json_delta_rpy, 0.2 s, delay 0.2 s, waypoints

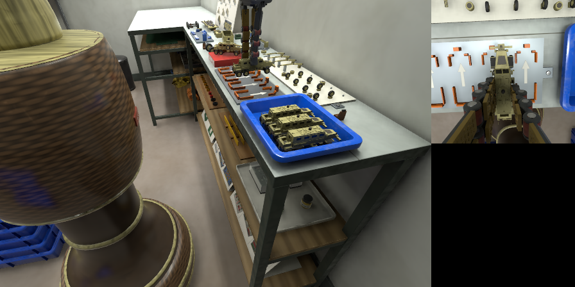R 529 60 877, 0 -1 -100, -1 -100 1, 21. Base. Camera 303 -500 1052, 16 77 -62, 97 -23 -4

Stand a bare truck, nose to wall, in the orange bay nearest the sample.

{"arm": {"position": {"x": 0.0, "y": 95.3, "z": -1.2}, "rotation": {"roll": 0.8, "pitch": 0.2, "yaw": 0.4}, "grip": 0.13}, "base": {"forward": -0.4, "left": -0.3, "turn_left": 0.0}}
